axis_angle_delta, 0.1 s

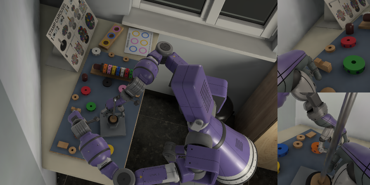R 513 -5 79, -9 33 -94, 97 25 0, 27, tips 17 18 106, 16 76 107, 6 43 72, -10 40 64. L 661 30 32, -19 -28 -94, -82 58 0, 27, tips 16 -18 107, 16 -75 108, 6 -44 74, -10 -40 66. Base. Camera 390 740 1539, 2 -54 -84, -97 -21 12

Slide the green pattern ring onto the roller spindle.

right position: 1.0 -3.0 0.6; rotation: -0.12 -0.05 -0.99 1.8; gripper: 2.8; thumb: -0.1 -0.1 0.0; index: 0.0 0.2 0.0; middle: 0.0 0.0 0.1; ring: 0.0 0.0 0.2
left position: 0.0 0.0 0.0; gripper: 2.7; thumb: 0.0 0.0 0.1; index: 0.0 0.1 0.0; middle: 0.0 0.0 0.0; ring: 0.0 0.0 0.0
base: 0.0 0.0 0.0
